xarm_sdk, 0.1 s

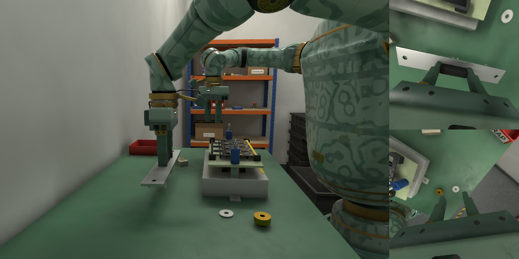R 432 -242 132, -1 -1 -100, 66 -75 0, 40. L 568 91 84, 0 1 -100, 7 100 1, 59. Base. Camera 498 654 249, 0 -99 -17, -100 0 0
right.set_servo_cartesian([431.5, -242.0, 132.1, 180.0, 0.5, 41.1])
right.set_gripper_position(307)
left.set_servo_cartesian([567.6, 90.6, 84.3, 179.7, -0.3, 176.0])
left.set_gripper_position(458)
base.move(0.0, 0.0, 0.0)

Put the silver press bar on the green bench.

right.set_servo_cartesian([431.3, -241.8, 132.1, 180.0, 0.5, 41.1])
left.set_servo_cartesian([566.8, 88.8, 50.7, 179.8, 0.0, 176.0])
left.set_gripper_position(381)
base.move(-0.1, -0.2, 0.0)
